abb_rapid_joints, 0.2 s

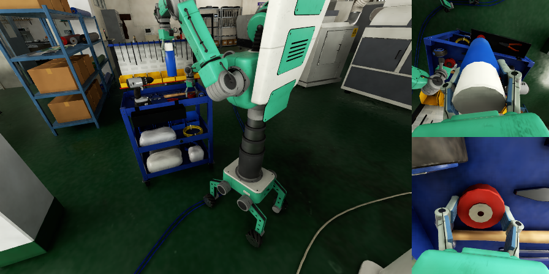R joints 92 -9 44 26 134 73 -117, 683 -74 30, 0 0 -100, 57 82 0, 71. L joints 148 2 24 68 -15 -83 22, 561 175 395, 0 0 -100, 0 100 0, 59. Torso joints 245. Base. Camera -442 823 555, 61 -56 -56, -70 -72 -3
T_ROB_R: MoveAbsJ [92.4,-9.3,44.4,26.0,133.7,73.4,-117.3], vmax, fine, tool0;
T_ROB_R: g_MoveTo 71.5;
T_ROB_L: MoveAbsJ [147.9,2.2,24.2,67.8,-14.7,-83.3,21.7], vmax, fine, tool0;
T_ROB_L: g_MoveTo 58.7;
Set_torso [244.8];
Set_base [0.0,0.0,0.0];

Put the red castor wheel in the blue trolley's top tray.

T_ROB_R: MoveAbsJ [92.4,-9.3,44.4,26.1,133.7,73.4,-117.2], vmax, fine, tool0;
T_ROB_R: g_MoveTo 89.8;
T_ROB_L: MoveAbsJ [147.9,2.2,24.2,67.6,-14.6,-83.5,21.7], vmax, fine, tool0;
T_ROB_L: g_MoveTo 49.1;
Set_base [0.0,-0.2,0.0];
